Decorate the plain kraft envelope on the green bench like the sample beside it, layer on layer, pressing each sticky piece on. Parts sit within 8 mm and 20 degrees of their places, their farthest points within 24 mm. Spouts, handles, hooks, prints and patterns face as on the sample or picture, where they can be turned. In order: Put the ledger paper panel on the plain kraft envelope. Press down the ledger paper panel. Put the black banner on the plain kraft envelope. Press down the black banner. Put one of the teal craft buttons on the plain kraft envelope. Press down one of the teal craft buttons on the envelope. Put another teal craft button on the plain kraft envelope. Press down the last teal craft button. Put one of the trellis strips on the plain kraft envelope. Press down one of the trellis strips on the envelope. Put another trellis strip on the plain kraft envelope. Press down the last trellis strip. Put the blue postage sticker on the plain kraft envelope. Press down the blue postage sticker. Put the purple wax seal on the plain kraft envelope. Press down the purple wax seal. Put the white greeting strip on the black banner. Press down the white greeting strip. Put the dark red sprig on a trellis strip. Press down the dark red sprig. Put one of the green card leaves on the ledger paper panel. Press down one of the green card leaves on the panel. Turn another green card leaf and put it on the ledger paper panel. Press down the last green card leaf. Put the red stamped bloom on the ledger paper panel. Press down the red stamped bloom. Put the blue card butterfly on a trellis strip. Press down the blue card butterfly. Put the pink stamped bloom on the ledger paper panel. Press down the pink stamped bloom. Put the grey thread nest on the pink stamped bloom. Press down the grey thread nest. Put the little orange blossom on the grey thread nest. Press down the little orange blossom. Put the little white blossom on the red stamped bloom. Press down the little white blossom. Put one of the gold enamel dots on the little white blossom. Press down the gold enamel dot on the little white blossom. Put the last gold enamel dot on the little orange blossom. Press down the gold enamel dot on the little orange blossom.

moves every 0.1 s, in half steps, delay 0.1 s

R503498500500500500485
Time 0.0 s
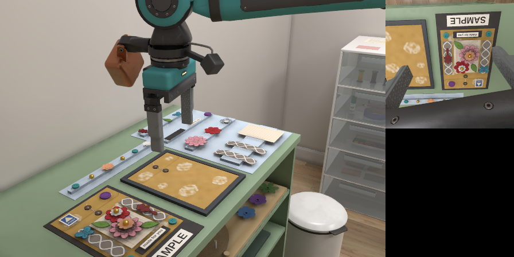C525 R487572397500600500461500408110

R505500506
R512502516500502500500
R522506536
R534512557500504500500
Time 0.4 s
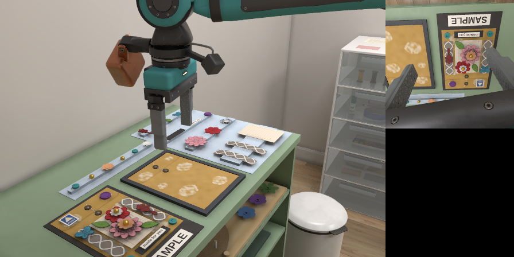C525 R488572398500600500461500408095

R548520582500506500500
R558526602
R566532616501506502500
R570538622501506502500
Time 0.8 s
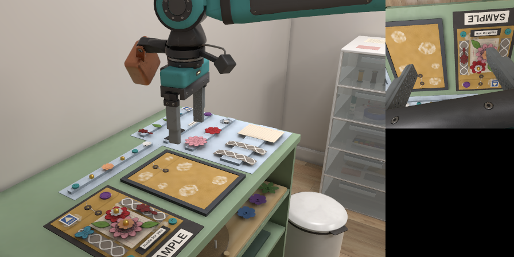C525 R494576410500600500458500409095

R570540625501506502500
R571544627500506500500
R571544627502506499500
R571544627
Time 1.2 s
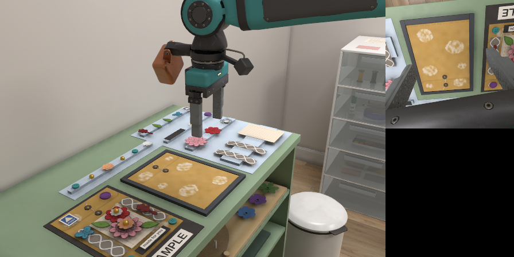C525 R505582429500600499456499410095

R573544625502504499500
R573544625503504500500
R573544625503506500500
R573544625503506500500
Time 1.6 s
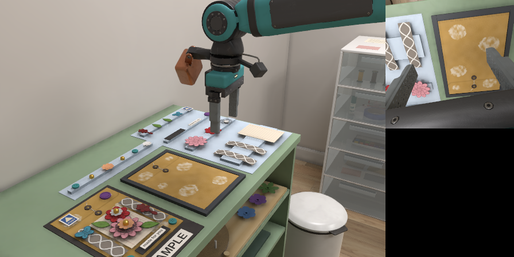C525 R515589448500600499453499411095

R571542627502506499500
R571544627502506499500
R571544627502506499500
R571546627502506499500
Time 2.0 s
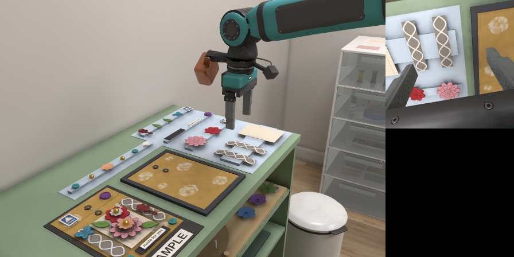C525 R526596467499600499450499413095

R571544627
R571544627502506499500
R569544621
R565544611502506499500
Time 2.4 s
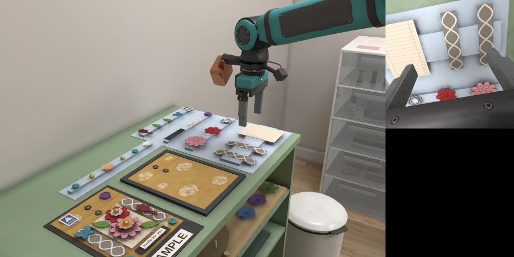C525 R536603486499600499448499415095

R555544594
R544542577502506499500
R533538558
R523530541502504499500
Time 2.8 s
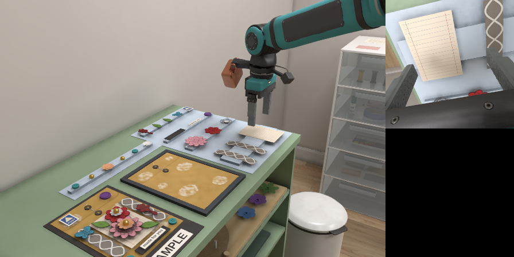C525 R545610501500600499446499416095

R512520523
hold
R504504502
hold
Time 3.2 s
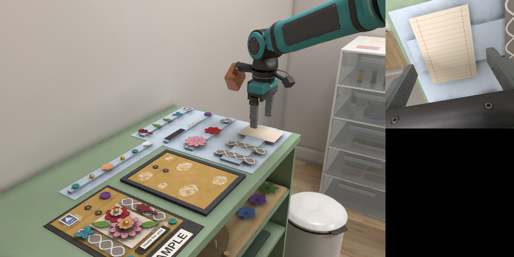C525 R547613505500600499445500417095

hold
R500498497501502502500
hold
hold
R502498499500500500500
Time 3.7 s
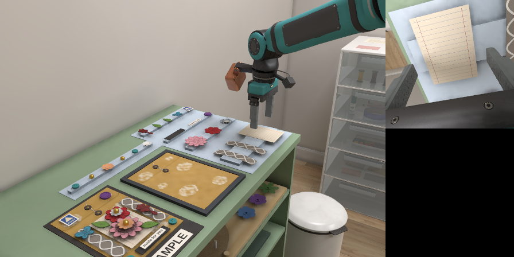C525 R547614505500600500444500417095

R502508499
R502518499
R502528499
R502534499
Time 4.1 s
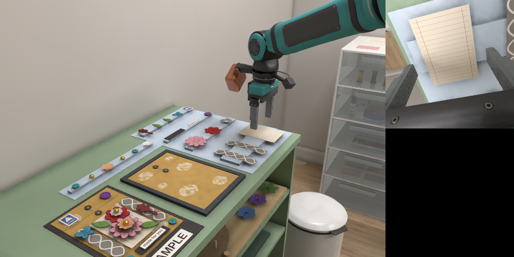C525 R547615505500600500444500417095

R504536499
R503532500
R502526499
R502520499
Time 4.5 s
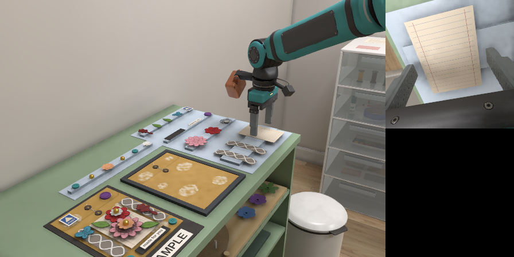C525 R547620505500600500444500417095

R500514497
R502510499
hold
hold
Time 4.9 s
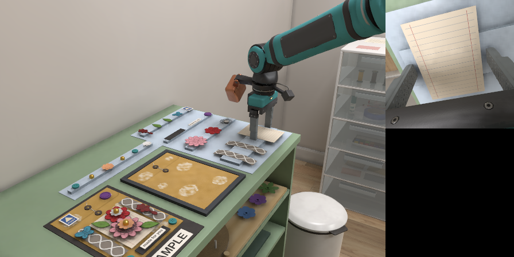C525 R547623505500600500444500417095

hold
hold
R500502497
R500504497
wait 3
R500500497500500500487
R500496497
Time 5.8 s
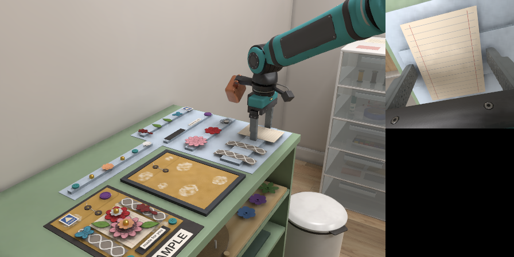C525 R547623505500600500444500417095

hold
R500494497500500500497
hold
hold
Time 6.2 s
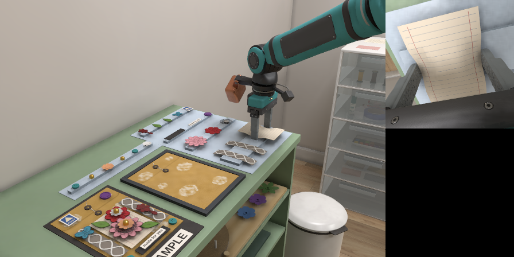C525 R547623505500600500444500417081

hold
R502498499
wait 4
R502494496
hold
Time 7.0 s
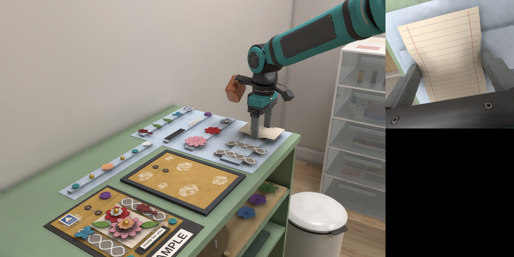C525 R547623505500600500444500417081

hold
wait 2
R500488497
R498478494
R491466484
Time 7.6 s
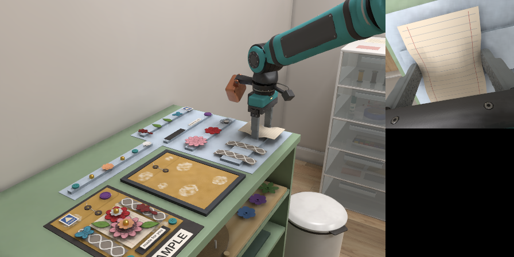C525 R547623505500600500444500417081

R479460471
R462460451
R446464433
R430472415
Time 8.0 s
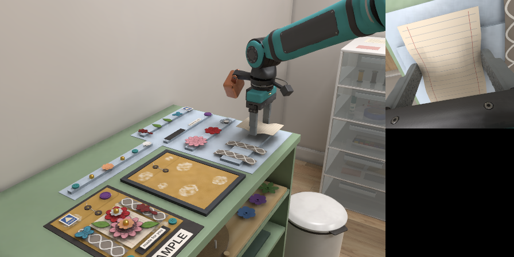C525 R545618502500600500444500417081

R420480402
R414486394
R412492391
R410496392
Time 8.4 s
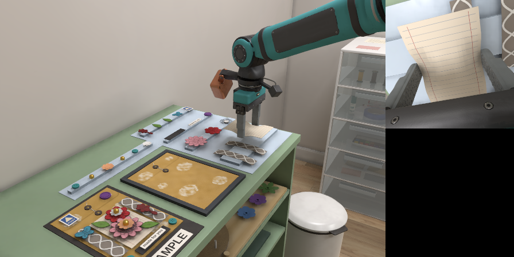C525 R533614489501600500444501417081

R409496391
R409496391
R409498391
R409498391
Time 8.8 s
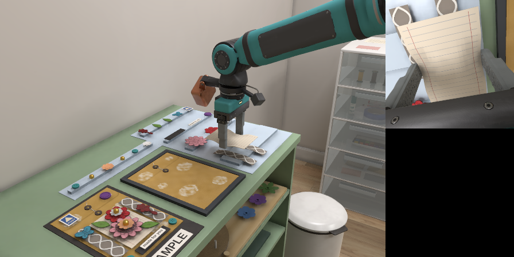C525 R520614473501600500444501417081

R410498392
R414500397
R420504405
R432510418
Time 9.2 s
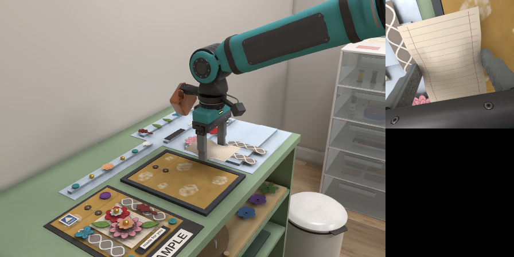C525 R506614457501600500444501417081

R444518432
R456522448
R469526461
R478524474
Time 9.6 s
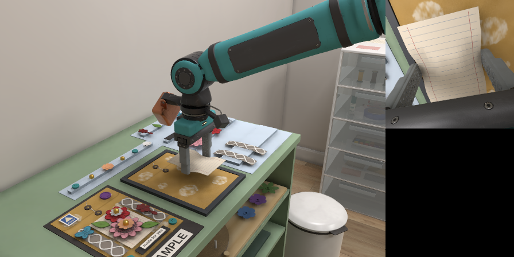C525 R496616445501600500444501417081

R488520484
hold
R499506496
hold
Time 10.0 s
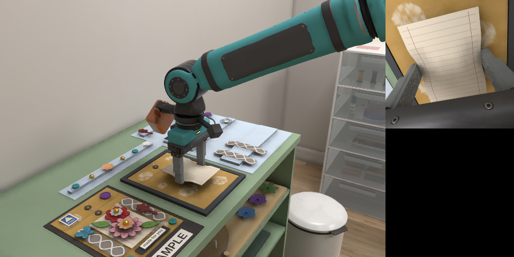C525 R493620442500600500444500417081

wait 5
R503498500
hold
hold
hold
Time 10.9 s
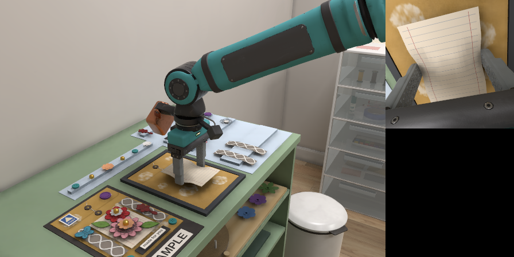C525 R493621442500600500444500417081

R500504500
R500510500
R500514500
R502512499
R502508499
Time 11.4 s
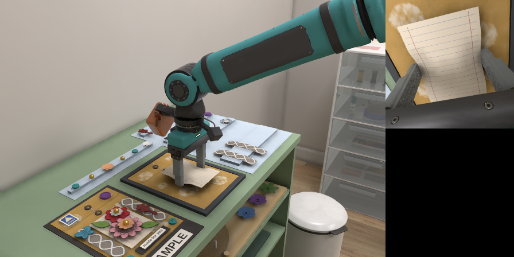C525 R493622442500600500444500417081

R502506499
hold
hold
hold
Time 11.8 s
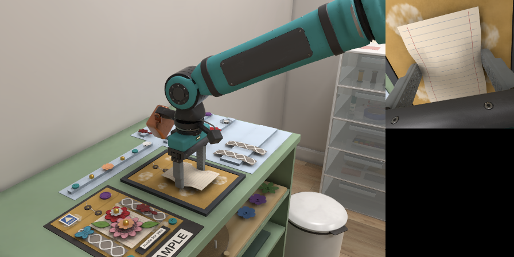C525 R493623442500600500444500417081

hold
R501496502500500500509
hold
hold
R502498499
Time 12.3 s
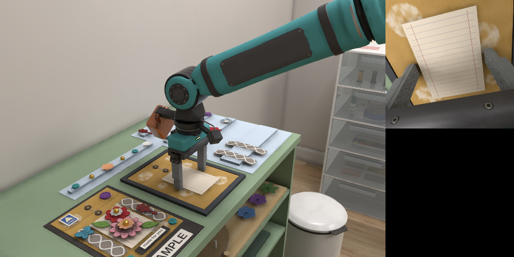C525 R493623442500600500444500417090

R502496499
R502490499
R502488499
hold
hold
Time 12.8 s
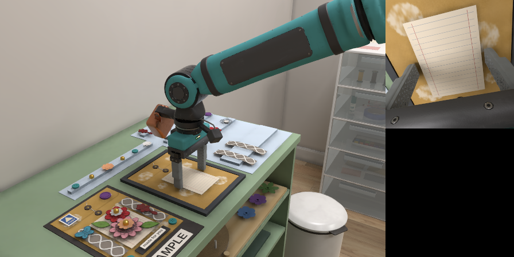C525 R493622442500600500444500417090

R502496499
hold
hold
R502498499501500502460
R502498499501500502460
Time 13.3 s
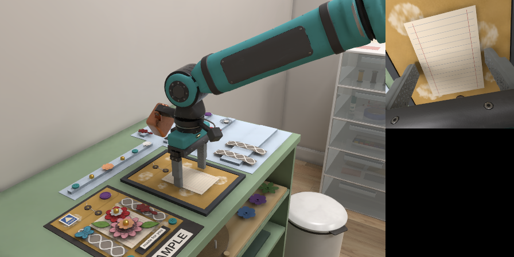C525 R493622442500600500444500417080

R502498499500500500460
R502496499500500500460
R500498500500500500467
hold
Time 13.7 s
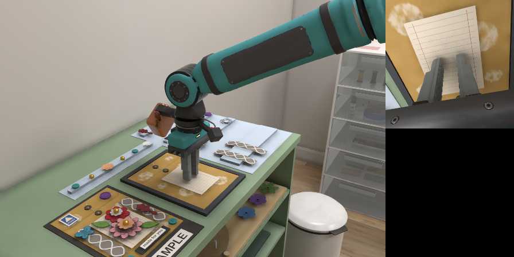C525 R493622442500600500444500417009

R502498499
hold
R502500499
R502506499
R502510499
R502512499
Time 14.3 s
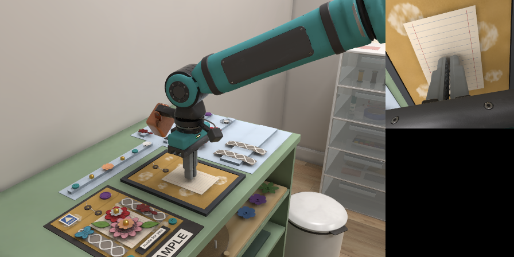C525 R493622442500600500444500417004

R502508499
hold
hold
R502484499
R501464502
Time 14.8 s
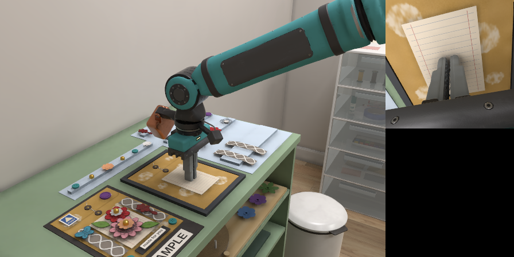C525 R493623442500600500444500417004

R498450514
R495446534
R488456561
R482468590
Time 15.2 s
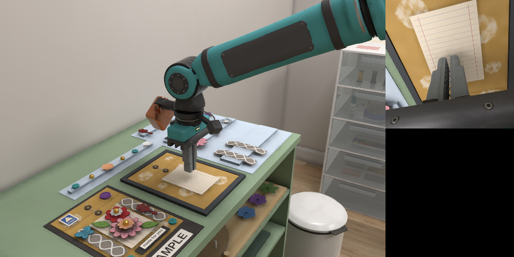C525 R493617445500600500444500417004

R477478617
R474486633
R473490645
R472496650
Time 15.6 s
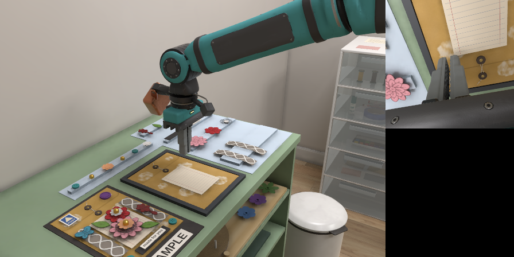C525 R489614462500600500444500417004

R472498650
R471500649
R473502639
R477506627
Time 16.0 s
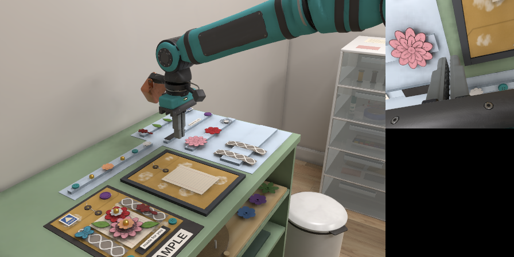C525 R485614485500600500444500417004

R480508604
R485508583
R488508558
R493506538
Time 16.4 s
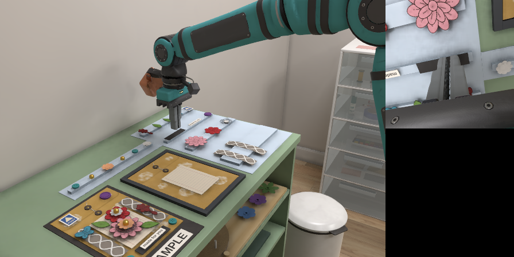C525 R481615501500600500444500417004

R495504521
R499500508
hold
hold
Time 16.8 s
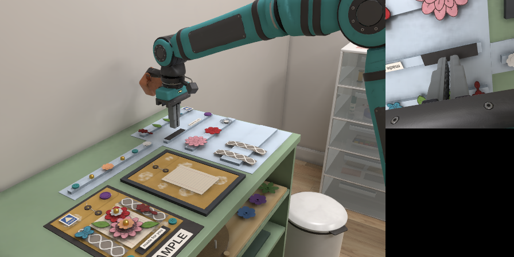C525 R481616505500600500444500417004

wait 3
R500496497
hold
hold
R500500497500500500540
R500506497500500500540
R500512497500500500540
R502516499500500500540
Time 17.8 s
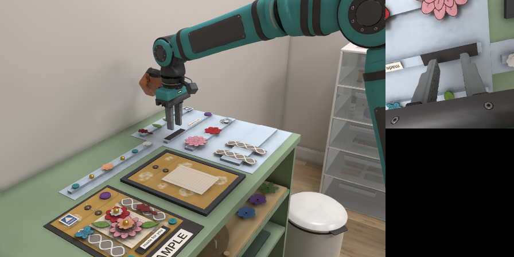C525 R481617505500600500444500417040

R502520499500500500540
R502522499500500500529
R502520499
R500518497
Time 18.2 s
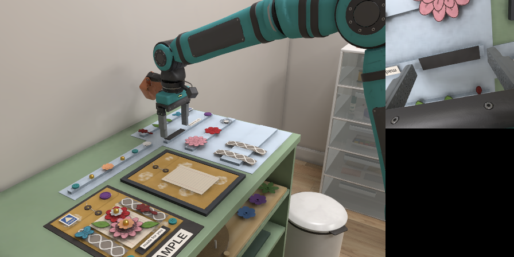C525 R481620505500600500444500417097

R500512497
R500510497
hold
hold
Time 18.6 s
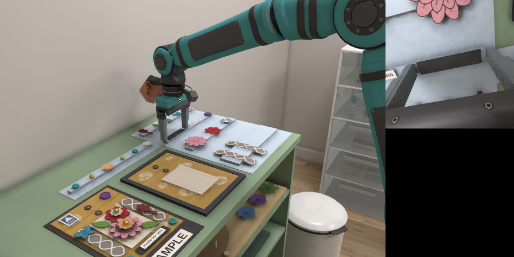C525 R481623505500600500444500417097

hold
hold
R502496499500500500484
hold
hold
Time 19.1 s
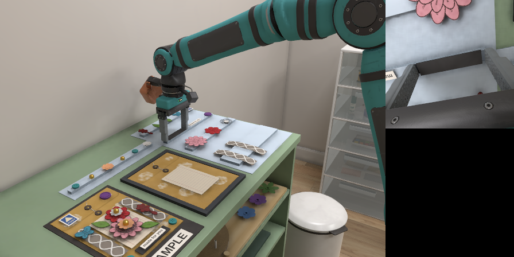C525 R481623505500600500444500417085

hold
R500492497
R500484497501500502494
R504474489
R510464473
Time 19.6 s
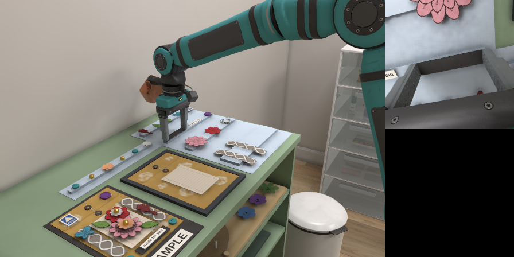C525 R481622505500600500444500417085

R519460449500500500500
R530460423
R541466397
R548474377
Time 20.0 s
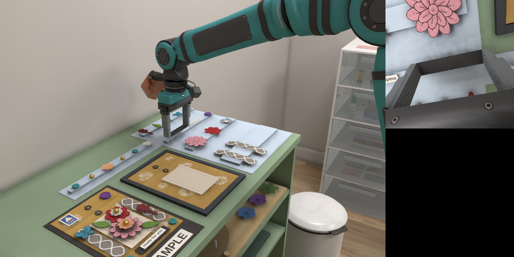C525 R483617497500600500444500417085

R553482364
R555488360
R557494356
R557496356
